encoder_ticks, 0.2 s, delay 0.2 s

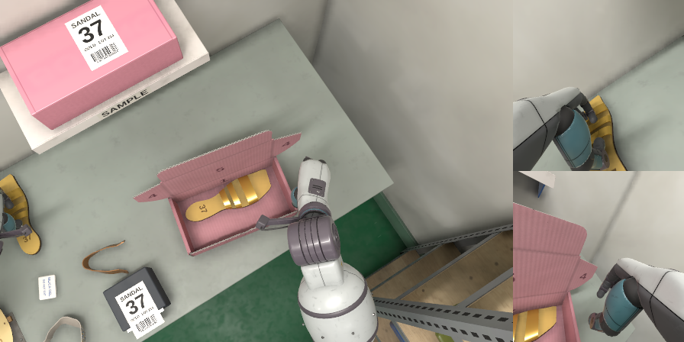R joints 6 28 23 119 9 -85 37, 539 -581 192, 18 -2 -98, 67 -73 14, 20, tips 21 30 153, 22 86 154, 8 54 93. L joints 67 24 -81 64 34 -51 58, 860 104 14, 1 0 -100, -100 -3 -1, 19, tips 24 -31 134, 26 -86 134, 8 -55 80. Torso joints 568. Base. Camera 392 -375 1245, 21 -12 -97, -49 -87 0
2114,2372,2311,3398,2150,1080,2472,20,21,30,153,22,86,154,8,54,93,2816,2320,1124,2778,2440,1468,2712,19,24,-31,134,26,-86,134,8,-55,80,568,0,0,2048

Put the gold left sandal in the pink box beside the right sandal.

2112,2371,2310,3396,2148,1081,2472,20,22,30,153,22,86,154,8,54,93,2845,2364,1118,2870,2482,1429,2683,4,24,-38,131,27,-78,133,9,-55,78,569,0,0,2048
